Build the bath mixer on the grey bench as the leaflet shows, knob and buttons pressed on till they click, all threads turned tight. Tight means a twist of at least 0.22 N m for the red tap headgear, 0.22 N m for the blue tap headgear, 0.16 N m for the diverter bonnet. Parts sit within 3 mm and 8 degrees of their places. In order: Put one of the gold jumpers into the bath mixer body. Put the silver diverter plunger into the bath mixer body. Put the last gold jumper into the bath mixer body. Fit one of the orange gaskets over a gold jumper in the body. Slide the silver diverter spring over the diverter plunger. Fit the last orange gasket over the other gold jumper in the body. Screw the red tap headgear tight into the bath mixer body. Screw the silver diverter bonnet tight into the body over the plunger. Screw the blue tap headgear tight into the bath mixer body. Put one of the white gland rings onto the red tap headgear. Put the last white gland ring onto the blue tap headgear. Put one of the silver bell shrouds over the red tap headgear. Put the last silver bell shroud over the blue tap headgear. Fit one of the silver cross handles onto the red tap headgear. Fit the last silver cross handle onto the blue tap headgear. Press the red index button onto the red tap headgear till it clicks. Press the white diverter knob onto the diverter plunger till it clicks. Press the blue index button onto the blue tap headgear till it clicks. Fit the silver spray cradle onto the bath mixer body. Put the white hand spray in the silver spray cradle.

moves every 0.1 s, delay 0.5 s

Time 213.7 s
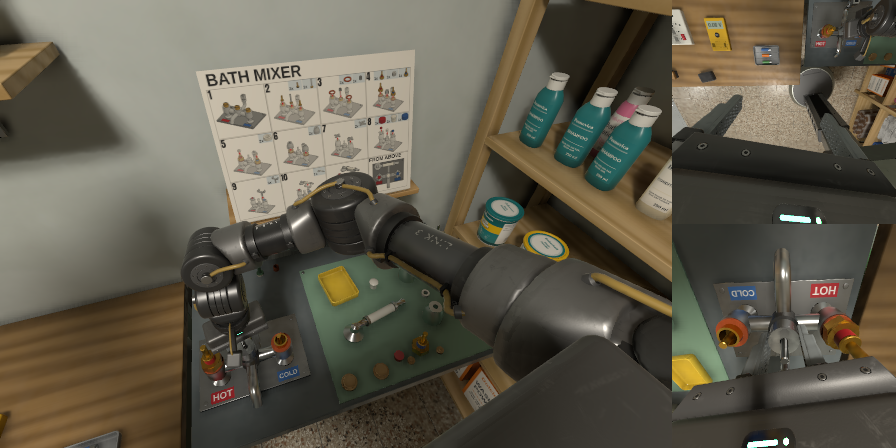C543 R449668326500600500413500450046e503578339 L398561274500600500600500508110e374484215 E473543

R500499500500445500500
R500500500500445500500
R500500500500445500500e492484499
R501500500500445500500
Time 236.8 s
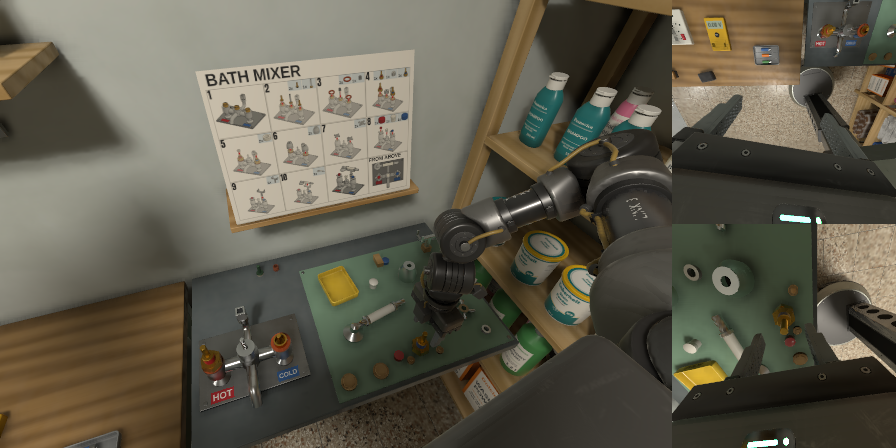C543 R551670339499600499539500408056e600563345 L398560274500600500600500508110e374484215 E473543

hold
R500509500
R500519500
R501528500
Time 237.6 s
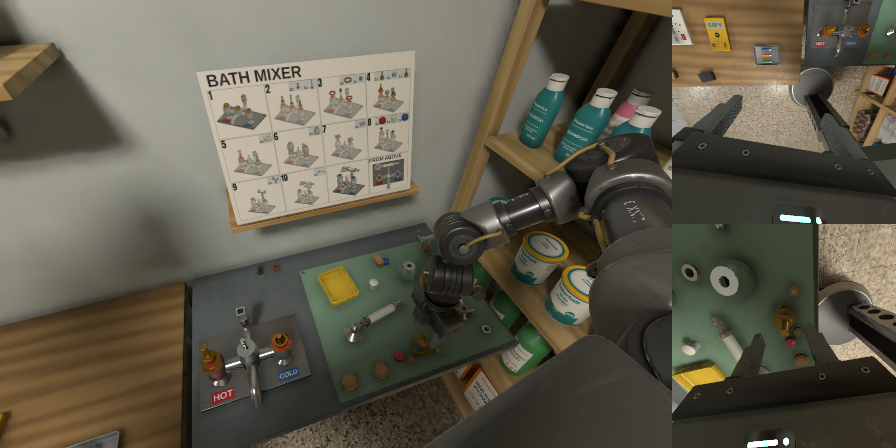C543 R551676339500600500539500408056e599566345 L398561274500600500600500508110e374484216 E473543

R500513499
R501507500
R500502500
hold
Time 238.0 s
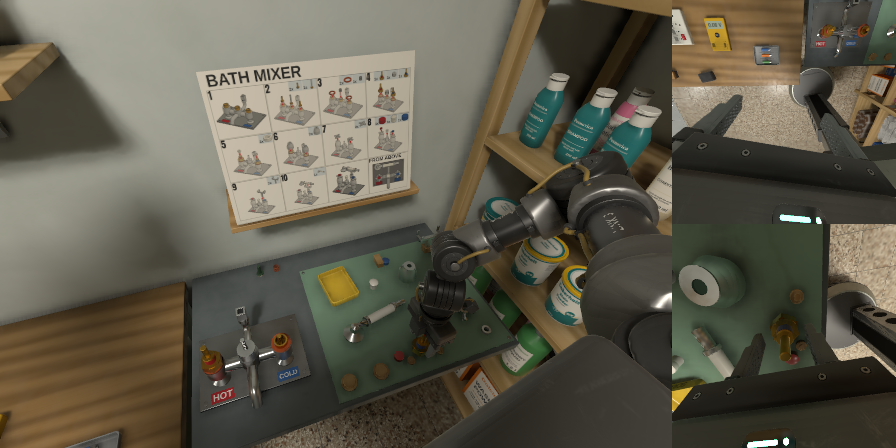C544 R551686339500600500539500408056e596573345 L398561274500600500600500508110e374484215 E473543

R500500500500500500472
hold
hold
hold
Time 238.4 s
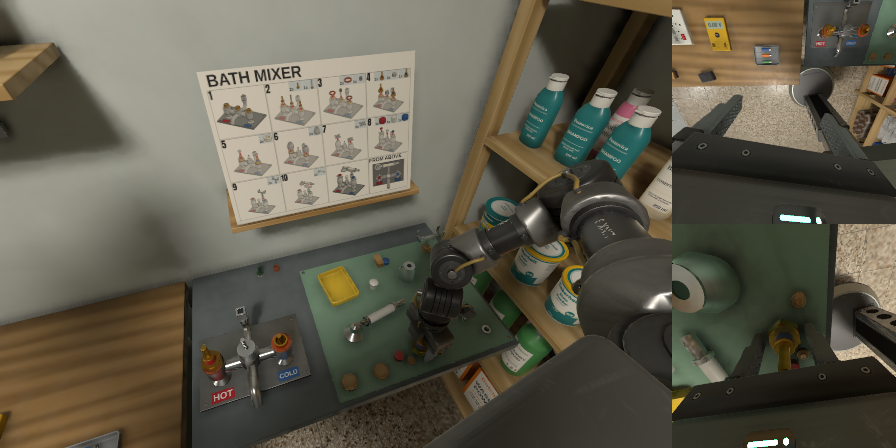C543 R551689339500600500539500408056e596576345 L398561274500600500600500508110e374484215 E473543

hold
hold
hold
hold
R499486500
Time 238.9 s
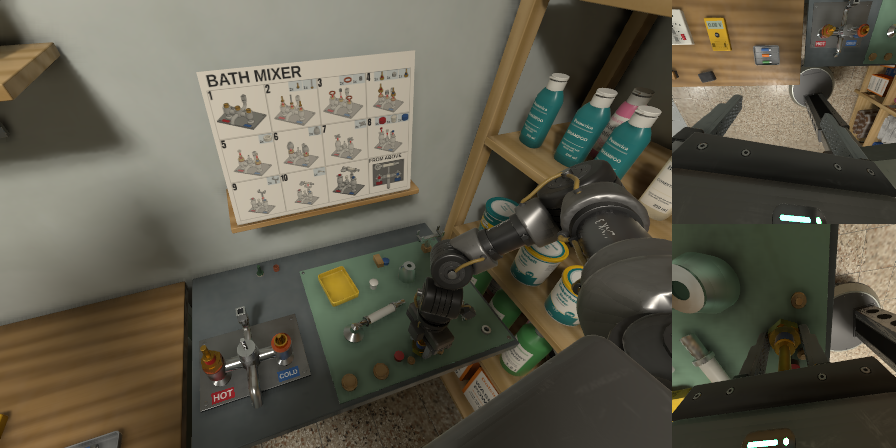C543 R551689339500600500539500408039e596576345 L398561274500600500600500508110e374484215 E473543

R497472499e504482503
R489461499e497476507
R481458498499498499500
R477467498500490499500
R476479499500481500500
R475488498500475500500
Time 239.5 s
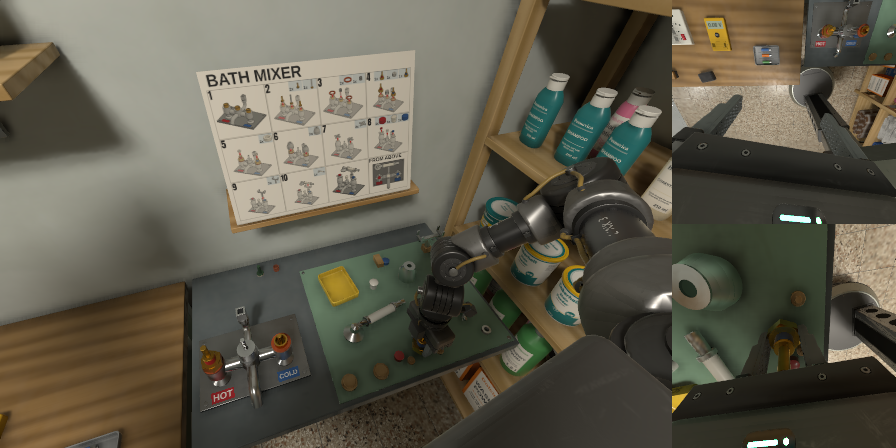C544 R550681338499600500539501408039e597572345 L398561274500600500600500508110e374484215 E473543

R473492498500472500500
R467493498500471500500
R463493497500471500500
R459493496500471500500e454493512
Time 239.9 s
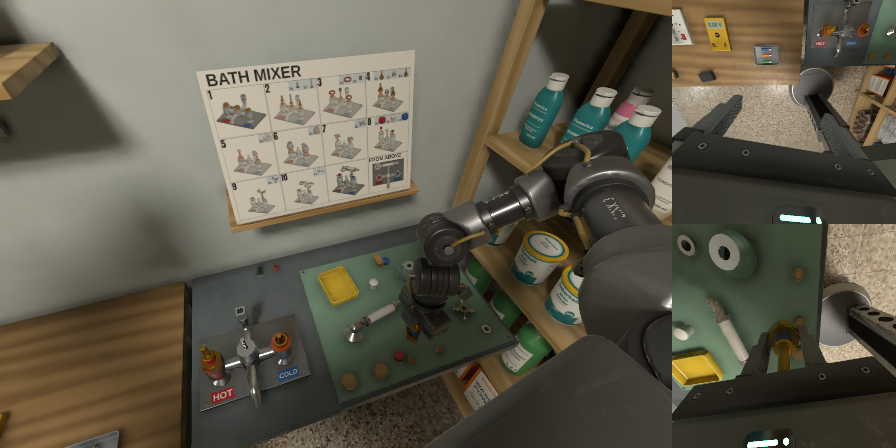C543 R542670338500600500552500415039e591565350 L398561274500600500600500508110e374484215 E473543

R459493497500472499500e454493510
R459492498500472499500e455494507
R460493497500472500500e458495504
R460493497500471501500e457494501
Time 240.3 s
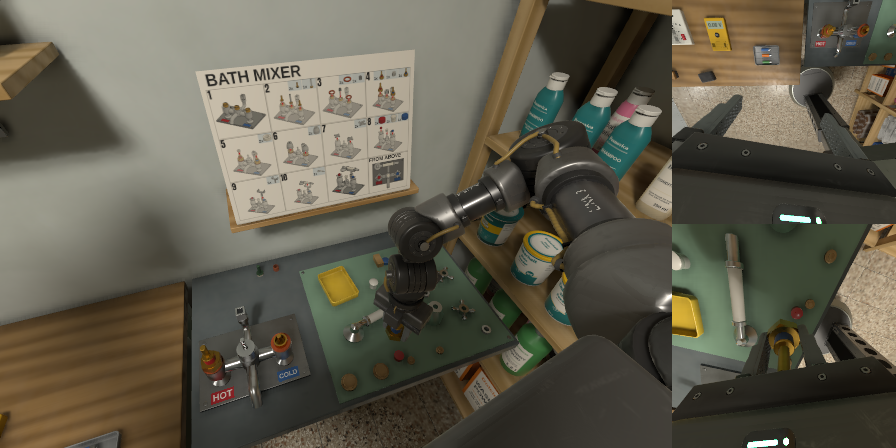C543 R526666336500600500586500448039e576564354 L398560274500600500600500508110e374484215 E473543

R461493497500471500500
R460492497500471500500
R459492496500472500500
R459493497500472501500
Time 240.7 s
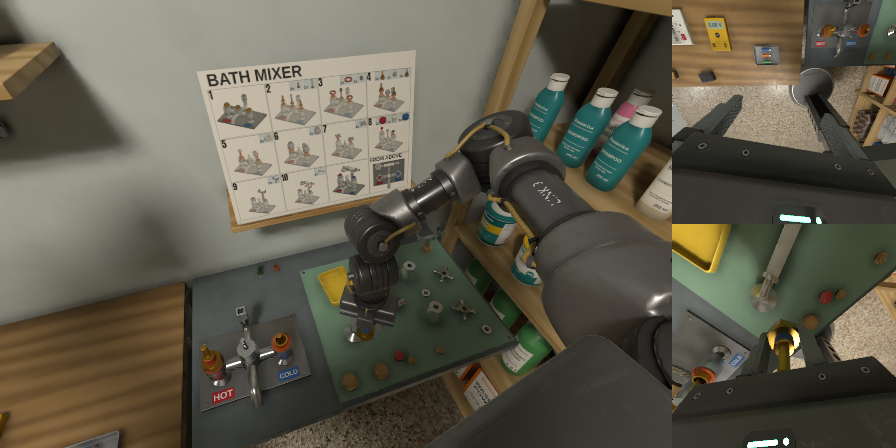C543 R511663335500600500599500484039e557561357 L398561274500600500600500508110e375484215 E473543

R460493497500472501500
R460493497500471500500
R462493497500472500500
R467494497500473500500
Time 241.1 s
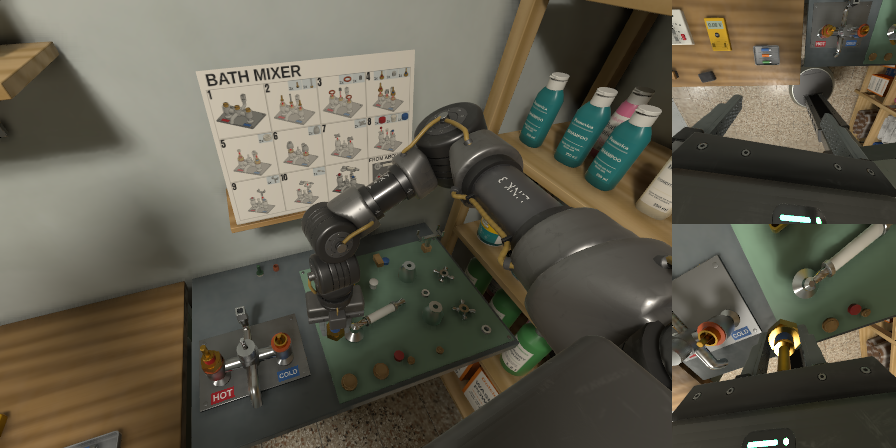C543 R493660334500600500596500527039e539558356 L398560274500600500600500508110e374484215 E473543

R474496498500477500500e474492491
R482502499501486501500e481497493
R488507499501495501500
R494506499500499500500
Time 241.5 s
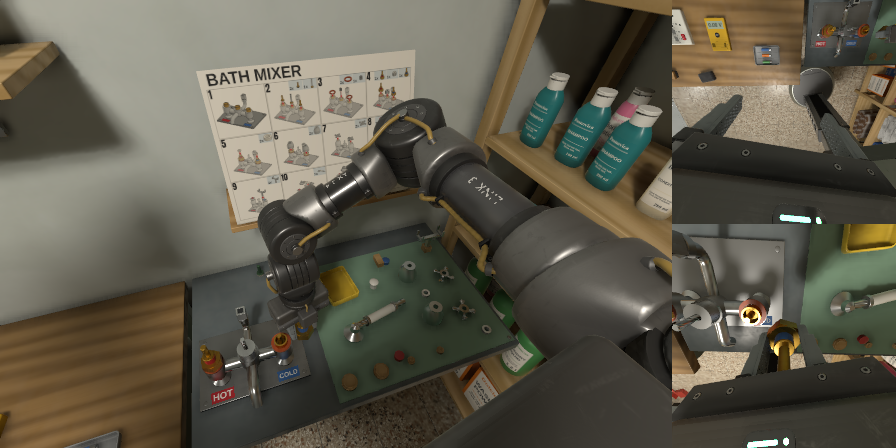C543 R474657333500600500573500568039e523556352 L398560274500600500600500508110e374484215 E473543

hold
hold
R501500500
hold
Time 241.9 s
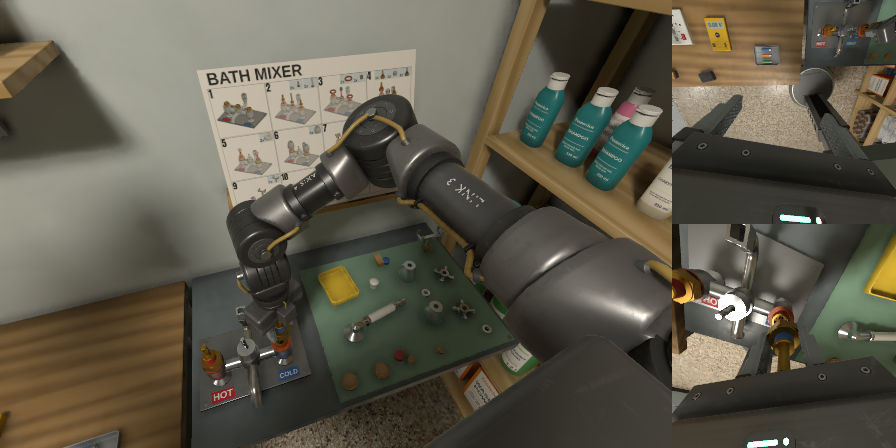C543 R467659332500600501560500580039e515555349 L398561274500600500600500508110e375484215 E473543

hold
hold
hold
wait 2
R500500500
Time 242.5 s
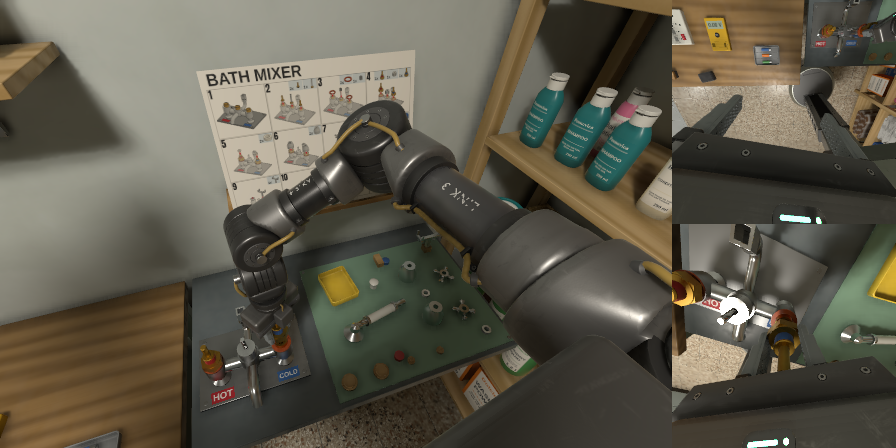C543 R467659332500600500560500580039e514555349 L398561274500600500600500508110e374484215 E473543

R500503500
R500505500
R500505500
R500505500
R500505500
R500505500
R500505500
R500505500
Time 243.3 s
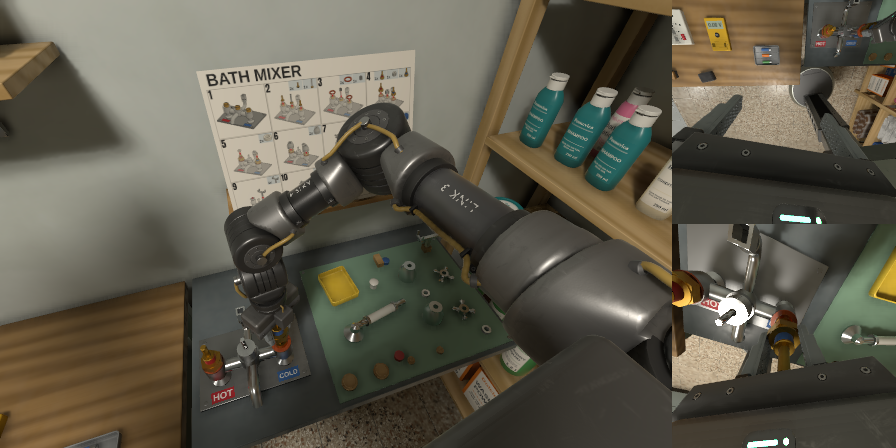C543 R467661332500600500560500580039e514557349 L398561274500600500600500508110e374484215 E473543

R500505500
R501505499
R501505500
R500505500
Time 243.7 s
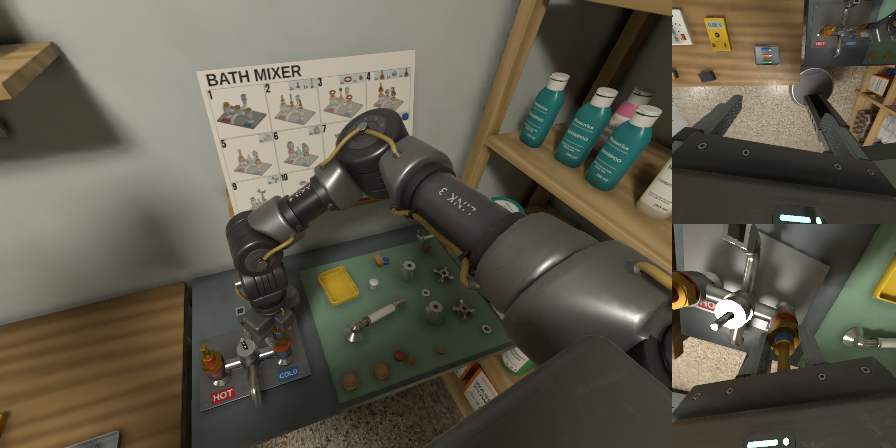C543 R467663332500600500560500580039e514559348 L398561274500600500600500508110e374484215 E473543

R500505500
R500505501
R500506500
R500500501
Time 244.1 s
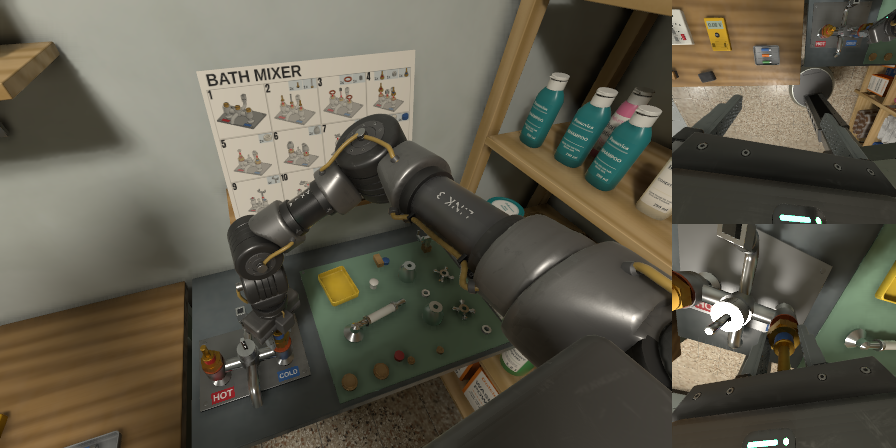C543 R467666332500600500560500580039e513561348 L398561274500600500600500508110e374484215 E473543

hold
hold
hold
hold
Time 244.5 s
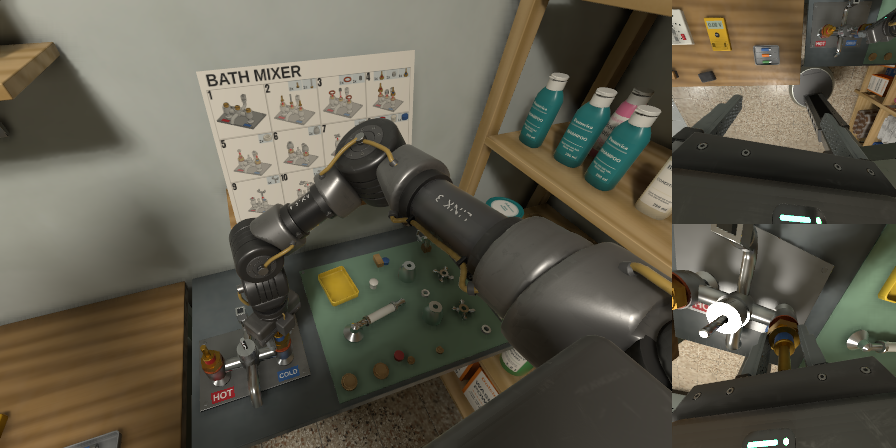C543 R466667332500600500560500580039e513562349 L398560274500600500600500508110e374484216 E473543

hold
R499501500500507500500
R499501500500518500500
R499501500500534501500
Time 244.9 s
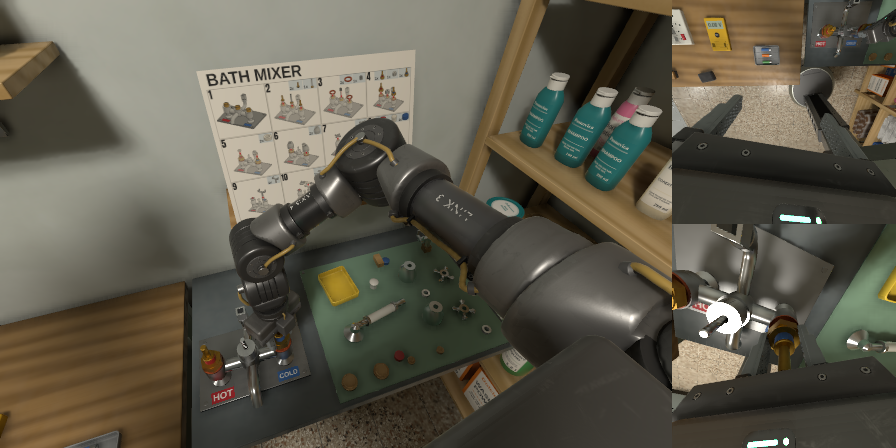C543 R467667332500600500560500580039e513561348 L398561274500600500600500508110e374484215 E473543

R499501500500547501500
R499501500500553501500
R499501500500555501500e505514500
R499501500500555501500
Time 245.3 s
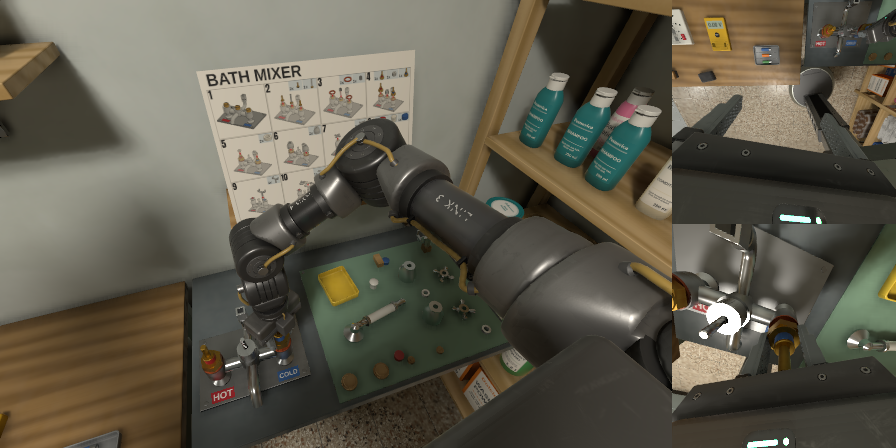C543 R467667332500600500566500575039e514562348 L398560274500600500600500508110e374484215 E473543

R499501500500556501500
R499501500501555501500
R499501500501555501500e502509499
R499501500501556501500e498502499
